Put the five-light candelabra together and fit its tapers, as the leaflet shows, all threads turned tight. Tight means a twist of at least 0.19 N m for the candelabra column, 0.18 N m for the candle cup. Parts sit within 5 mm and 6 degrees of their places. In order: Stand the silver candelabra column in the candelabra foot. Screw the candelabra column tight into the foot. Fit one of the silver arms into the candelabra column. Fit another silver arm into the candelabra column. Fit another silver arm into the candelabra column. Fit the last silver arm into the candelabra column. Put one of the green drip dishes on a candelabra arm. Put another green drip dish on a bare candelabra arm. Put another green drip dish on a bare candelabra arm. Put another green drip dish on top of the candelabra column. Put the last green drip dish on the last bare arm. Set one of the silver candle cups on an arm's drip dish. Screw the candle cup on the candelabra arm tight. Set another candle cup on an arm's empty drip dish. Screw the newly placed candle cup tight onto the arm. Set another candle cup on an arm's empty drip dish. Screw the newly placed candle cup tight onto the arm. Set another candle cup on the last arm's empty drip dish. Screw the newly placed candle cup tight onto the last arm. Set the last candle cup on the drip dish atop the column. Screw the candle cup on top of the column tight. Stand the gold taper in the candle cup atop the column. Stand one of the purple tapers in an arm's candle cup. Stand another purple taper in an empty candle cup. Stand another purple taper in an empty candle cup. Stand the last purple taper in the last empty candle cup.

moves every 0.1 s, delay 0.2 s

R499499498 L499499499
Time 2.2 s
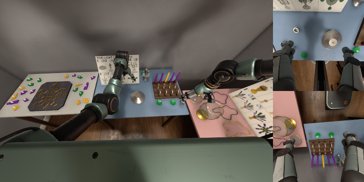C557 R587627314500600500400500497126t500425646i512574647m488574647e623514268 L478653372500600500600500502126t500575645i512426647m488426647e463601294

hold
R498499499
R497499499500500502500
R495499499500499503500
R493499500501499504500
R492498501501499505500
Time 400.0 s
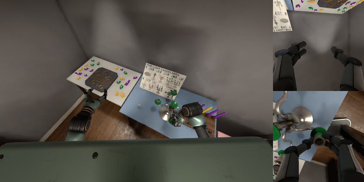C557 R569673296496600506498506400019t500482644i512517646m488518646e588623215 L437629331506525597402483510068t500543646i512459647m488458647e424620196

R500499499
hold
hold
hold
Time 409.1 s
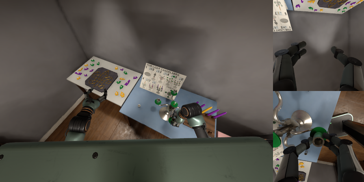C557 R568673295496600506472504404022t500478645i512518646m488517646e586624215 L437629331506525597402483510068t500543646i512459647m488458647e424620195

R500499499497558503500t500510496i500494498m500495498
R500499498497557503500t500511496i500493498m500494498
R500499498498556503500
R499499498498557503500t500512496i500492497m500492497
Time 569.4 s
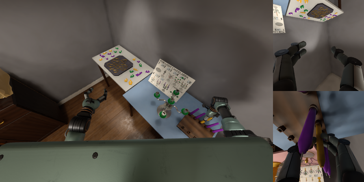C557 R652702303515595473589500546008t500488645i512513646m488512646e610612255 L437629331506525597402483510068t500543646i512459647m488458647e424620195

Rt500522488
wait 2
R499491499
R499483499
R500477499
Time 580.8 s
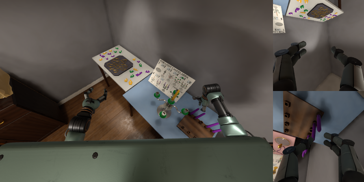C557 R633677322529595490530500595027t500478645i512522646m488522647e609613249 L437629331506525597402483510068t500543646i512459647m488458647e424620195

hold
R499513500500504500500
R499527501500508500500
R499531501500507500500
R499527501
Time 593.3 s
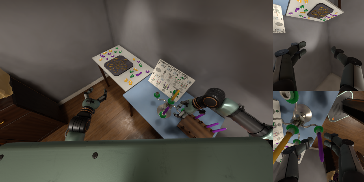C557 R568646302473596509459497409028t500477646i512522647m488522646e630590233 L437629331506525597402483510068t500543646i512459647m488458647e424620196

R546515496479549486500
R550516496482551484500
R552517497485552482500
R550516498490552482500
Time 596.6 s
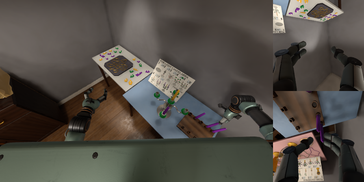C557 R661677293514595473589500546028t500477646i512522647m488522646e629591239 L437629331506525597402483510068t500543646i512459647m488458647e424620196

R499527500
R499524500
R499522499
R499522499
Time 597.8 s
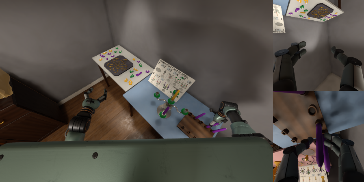C557 R661702293512595471592500538028t500477646i512522647m488522646e615608251 L437629331506525597402483510068t500543646i512459647m488458647e424620195

Rt500505500i500495500m500496500
hold
Rt500505500i500495500m500496500
R500499499t500505500i500495500m500496500
Rt500505500i500495500m500496500
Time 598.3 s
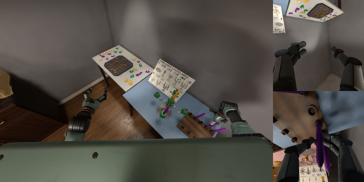C557 R661702293512595471592500538020t500481646i512518647m488519646e615608251 L437629331506525597402483510068t500543646i512459647m488458647e424620195

Rt500505500i500495500m500496500
Rt500505500i500495500m500496500
Rt500500499i500500499m500496501
Rt500499499i500500499m500496500
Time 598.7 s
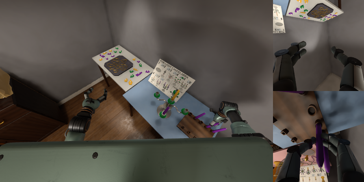C557 R661702293512595471592500538011t500486646i512514647m488514646e615608252 L437629331506525597402483510068t500543646i512459647m488458647e424620195

Rm500495500
Rm500494500
Rt500501500m500499500
Rt500509497i500494498m500495497
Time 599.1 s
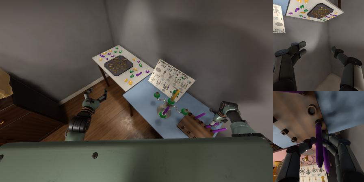C557 R661702293512595471592500538011t500484645i512515646m488510647e614608252 L437629331506525597402483510068t500543646i512459647m488458647e424620195

Rt500513495i500491497m500493496
Rm500492496
Rt500513494i500489496m500490496
Rt500515493i500487495m500489495
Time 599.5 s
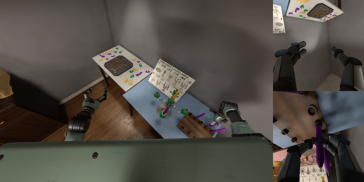C557 R661702293512595471592500538007t500487645i512514646m488509646e615608252 L437629331506525597402483510068t500543646i512459647m488458647e424620195

hold
Rt500515493m500488495
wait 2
R499491499
R499483499
R500478499
R499475499500498501500
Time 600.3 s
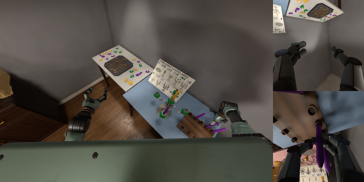C557 R661701293512595471592500538006t500488645i512513646m488509646e615608251 L437629331506525597402483510068t500543646i512459647m488458647e424620195

R492471502500485506500
R484465507500469511500
R472461513500458515500t500517492i500485494m500488494
R461459519501454516500t500520490i500483493m500486493
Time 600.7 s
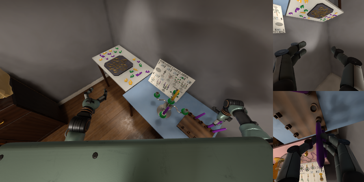C557 R660691293511595472589503546006t500488645i512513646m488508646e621603244 L437629331506525597402483510068t500543646i512459647m488458647e424620195

R455459524503455515500t500522489i500482492m500484492
R453459529505456515500
R454461532506458513500
R455463534508460511500t500521489i500481492
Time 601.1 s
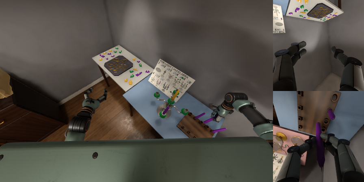C557 R646675301507598480543515589005t500488645i512513646m488508646e628592239 L437629331506525597402483510068t500543646i512459647m488458647e424620196

R456465536510462509500
R457467537512463508500
R456468539513463506500
R456471539514464504500
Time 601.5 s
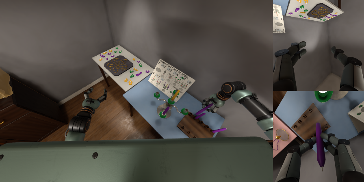C557 R627660315499600492484507598005t500489644i512513646m488508646e631588241 L437629331506525597402483510068t500543646i512459647m488458647e424620195

R453474539514464502500t500518490i500483492m500487494
R452477537514465500500t500515493i500485494m500490496
R447480536513466498500t500514493i500486494
R445484532511468496500m500490496
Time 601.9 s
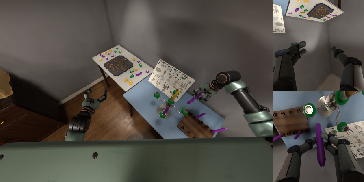C557 R608648332492599509436488576005t500489644i512513646m488508646e624598249 L437629331506525597402483510068t500543646i512459647m488458647e424620195

R441488528509469495500
R439491524508470495500
R437495521506471495500
R437498518505472494500
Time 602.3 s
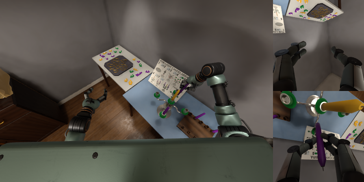C557 R585641347489597521408482535005t500488644i512513646m488508646e602615262 L437629331506525597402483510068t500543646i512459647m488458647e424620195

R436501515505471493500
R440503512505470493500
R456505508504473494500t500514494
R473505504504477495500
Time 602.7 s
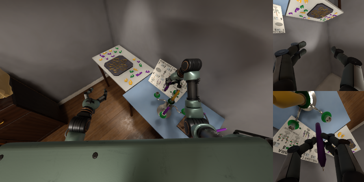C557 R559640355487596524401489493005t500488644i512513646m488508646e571624272 L437629330505525597402483510068t500543646i512459647m488458647e424619195

R486504501503484496500
R494502500502491498500
R497501500502495500500
R499500499501498500500
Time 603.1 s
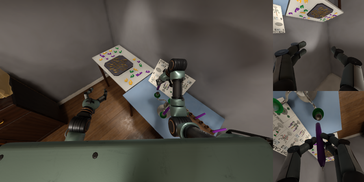C557 R545643358487596524409498459005t500488645i512513646m488508646e554624274 L437629330506525597402483510068t500543646i512459647m488458647e425619195

R499499499
hold
R500499499
hold
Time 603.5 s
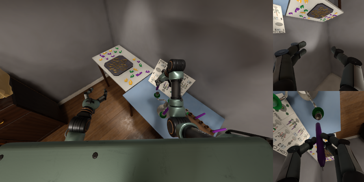C557 R544643358486596525410498456005t500488645i512513646m488508646e554624273 L437629330506525597402483510068t500543646i512459647m488458647e424619195

hold
hold
hold
R502499498500499500500
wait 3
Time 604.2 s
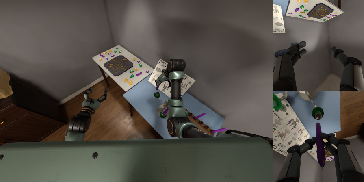C557 R545643358486596525410498456005t500488645i512513646m488508646e554624273 L437629331506525597402483510068t500543646i512459647m488458647e424619195

R504501492497500500500
R507503485494500500500
R507505487495500501500
R504506492497500501500i500485493m500491496
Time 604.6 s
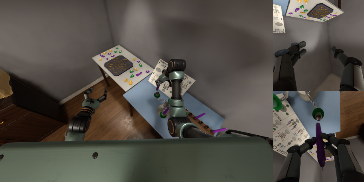C557 R545643357486596523410498456005t500488645i512513646m488508646e555624273 L437629330506525597402483510068t500543646i512459647m488458647e424619195

R502505496498500500500
R501502498
R500500499
hold
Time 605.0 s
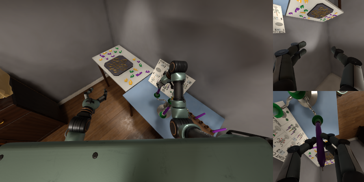C557 R547646353485597518410495456005t500488645i512513646m488508646e557625272 L437629331506525597402483510068t500543646i512459647m488458647e424619195

hold
hold
R500500499
R499501499
R499501498
